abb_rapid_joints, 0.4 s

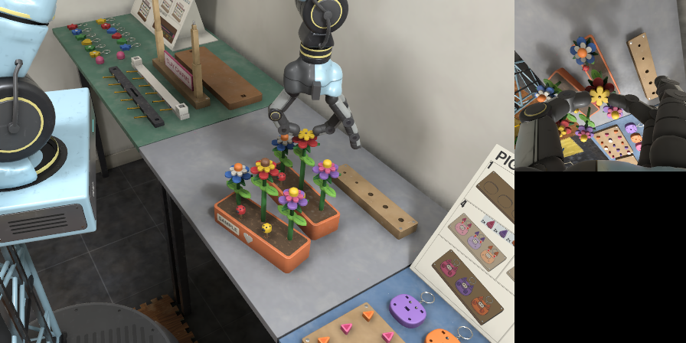R joints -24 25 -20 120 16 38 6, 605 72 204, -1 2 -100, 97 -23 -1, 26, tips 0 -27 158, 30 100 174, 0 23 160, -30 100 173. Torso joints 498. Camera 276 -736 794, 21 75 -63, 97 -25 2
MoveAbsJ [-24.2,25.1,-20.4,119.5,15.6,38.0,6.4], vmax, fine, tool0;
g_MoveTo 25.9;
Set_thumb [0.0,-26.6,158.3];
Set_index [30.3,100.1,174.1];
Set_middle [0.0,22.6,160.3];
Set_ring [-30.3,100.4,173.3];
Set_torso [498.0];

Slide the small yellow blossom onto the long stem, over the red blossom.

MoveAbsJ [-23.9,25.4,-20.3,119.7,15.8,37.5,6.2], vmax, fine, tool0;
g_MoveTo 11.0;
Set_thumb [0.0,-23.1,156.1];
Set_index [30.3,100.7,173.5];
Set_middle [0.0,17.4,158.1];
Set_ring [-30.3,100.0,173.4];
